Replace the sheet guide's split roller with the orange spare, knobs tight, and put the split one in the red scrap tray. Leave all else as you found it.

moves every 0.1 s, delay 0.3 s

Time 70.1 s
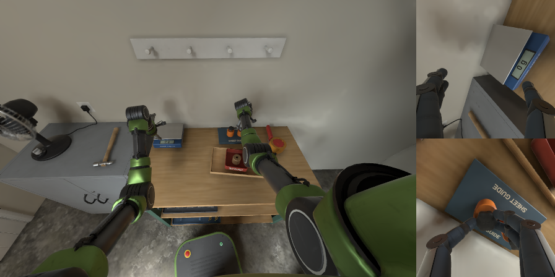C549 R564680431500600500427500431029t500476645i512521647m488522647e552622332 L423650402489567574525574437126t500575645i512426647m488426647e436636294

R500499498500458500500t500495500
R500498499500456500500t500496501i500504500
R500498499501467500500t500499501
R501498500501481500500
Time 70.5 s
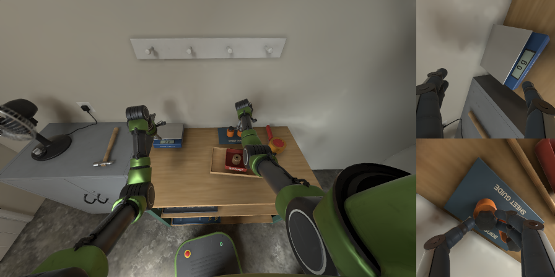C549 R564680431500600499441500419037t500472645i512526647m488527646e554625329 L423650402489567574525574437126t500575645i512426647m488426647e436636294

R500499499
hold
hold
hold
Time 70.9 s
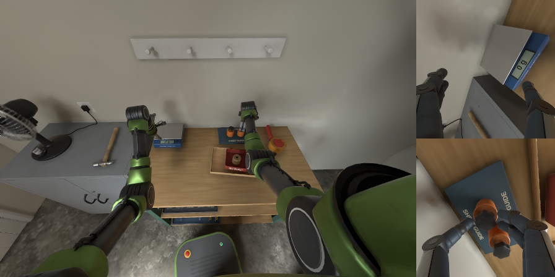C549 R564680431500600500472500404042t500470646i512529647m488529646e556627327 L422650402489567574525574437126t500575645i512426647m488426647e436636294

Rt500505500i500495500m500495500
hold
Rt500505500i500495500
Rt500505500i500495500m500495500
Rt500501500i500495500m500495500
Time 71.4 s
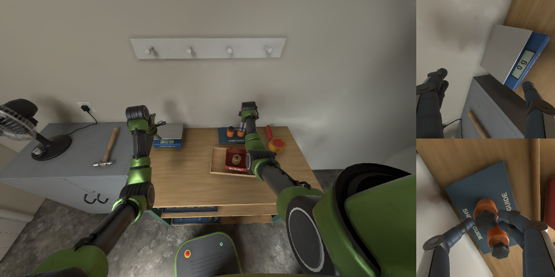C549 R564680431500600500473500404038t500472646i512527647m488527647e556627327 L422650402489567574525574437126t500575645i512426647m488426647e436636294

Ri500495500m500495500
Rt500507498i500496499m500496499
Rt500521492i500487495m500487495
Rt500533484i500478491m500478491
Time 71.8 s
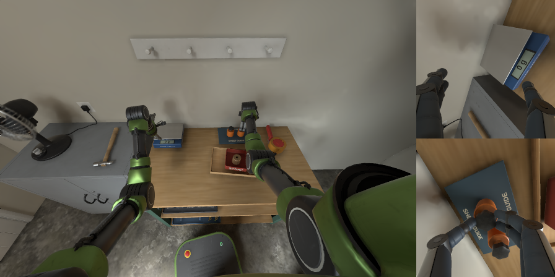C549 R564680431500600500473500404030t500474646i512522647m488522647e556627327 L423650402489567574525574437126t500575645i512426647m488426647e436636294

Rt500535482i500475489m500475489
R500498498500506500500i500475489m500475489
R500498498500517500500
R500498498501528500500
R499498498501535500500
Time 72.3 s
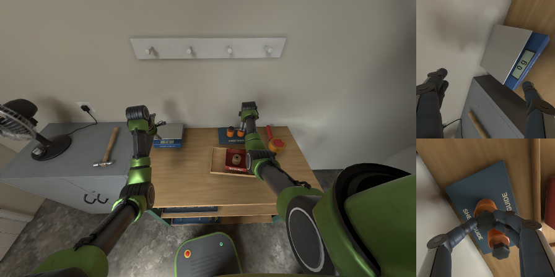C549 R564680431500600500473500404026t500478645i512521646m488521646e556627327 L422650402489567574525574437126t500575645i512426647m488426647e436636293

R499498498501537500500
R500497498500538499500
R500497498500538499500
R500497498500538499500
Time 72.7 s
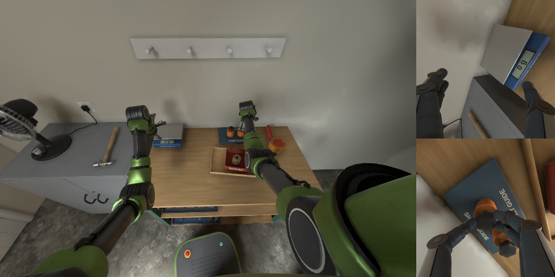C549 R564680431499600500447500415026t500478645i512521646m488521646e554625329 L423650402489567574525574437126t500575645i512426647m488426647e436636294

R499497498500538499500
R499498498500538500500
R499497498501532500500
R500497498501522499500
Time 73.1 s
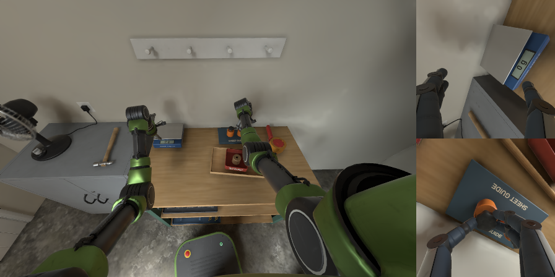C549 R564680431500600500417500444026t500478644i512521646m488522646e551617335 L423650402489567574525574437126t500575645i512426647m488426647e436636294

R499497498t500531485m500472489
hold
hold
hold
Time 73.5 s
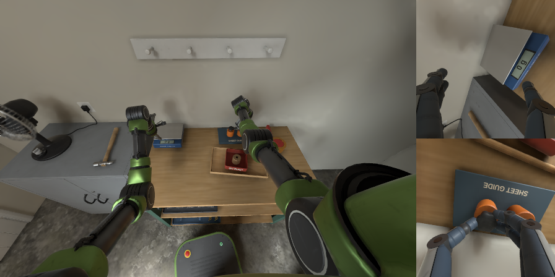C549 R564680431500600500404500472026t500479644i512520646m488523646e550606342 L422650402489567574525574437126t500575645i512426647m488426647e436636294

R499498499t500524490i500482493m500478492
Rt500509497i500494498m500492498
Rt500499500i500501500m500501500
R499496500t500498500i500502500m500502500
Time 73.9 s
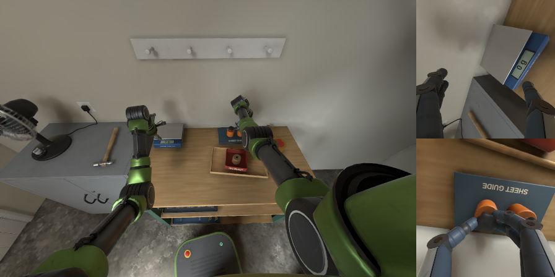C549 R564680431500600500403500474026t500479644i512520646m488523646e550606342 L422650402489567574525574437126t500575645i512426647m488426647e436636294

R498489500t500497500i500503500m500503500
R500479498t500496500i500503500m500503500
R505468491500498501500t500486500i500514500m500511500
R512461482500496501500t500479501i500523500m500518500
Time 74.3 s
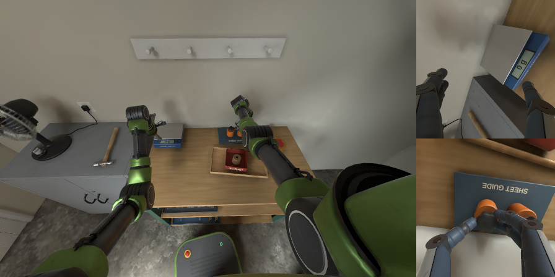C549 R564680431501600500403500475032t500476644i512523646m488526646e550606342 L422650402489567574525574437126t500575645i512426647m488426647e436636294

R521462470500493501500i500520500m500517500
R528466460500491500500i500512500
R534471454500490500500
R534474453499490500500
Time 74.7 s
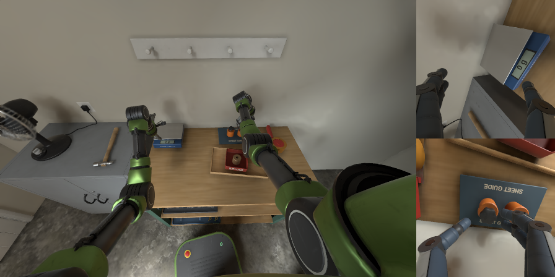C549 R567669428500600500404500472066t500458645i512541647m488541647e552617335 L423650402489567574525574437126t500575645i512426647m488426647e436636294

R530479459499491500500t500499500
R523484468499493500500
R514490480
R507494490
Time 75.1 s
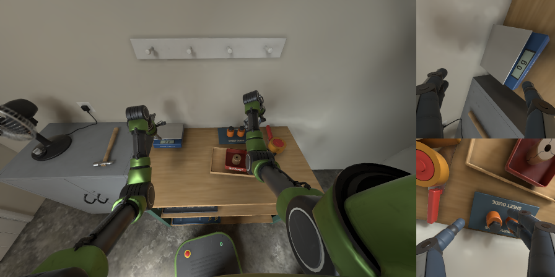C549 R578661414500600501407500462074t500454645i512545646m488545647e557631324 L422650402489567574525574437126t500575645i512426647m488426647e436636294

R502497496500499499500
hold
hold
R499499498500500500500
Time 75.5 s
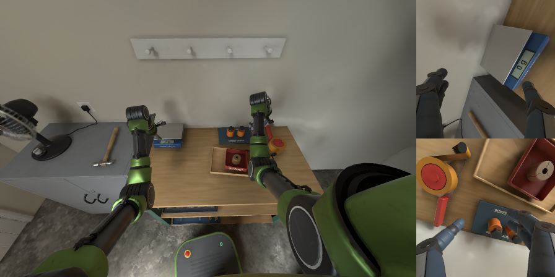C549 R581658409500600500409500459075t500454645i512545646m488545647e558633321 L422650402489567574525574437126t500575645i512426647m488426647e436636294

hold
hold
R500499499
hold
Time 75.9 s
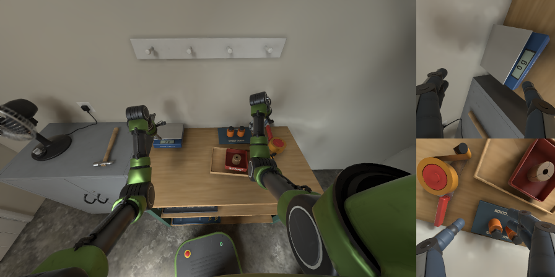C549 R581658409500600500409500459075t500454645i512545646m488545647e558634321 L422650402489567574525574437126t500575645i512426647m488426647e436636294

hold
hold
hold
hold
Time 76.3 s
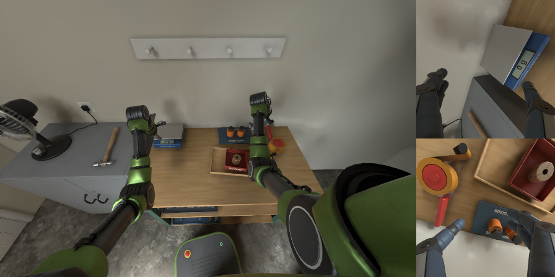C549 R581658409500600500409500459075t500454645i512545646m488545647e558633321 L422650402489567574525574437126t500575645i512426647m488426647e436636294

hold
hold
hold
hold
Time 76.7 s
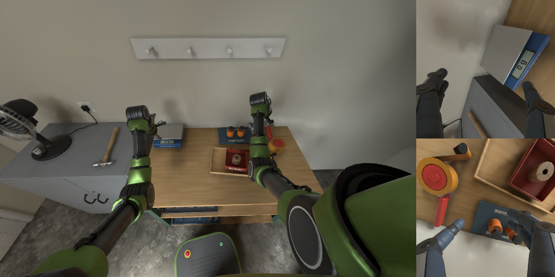C549 R581658409500600500409500459075t500454645i512545646m488545647e558633321 L422650402489567574525574437126t500575645i512426647m488426647e436636294

done
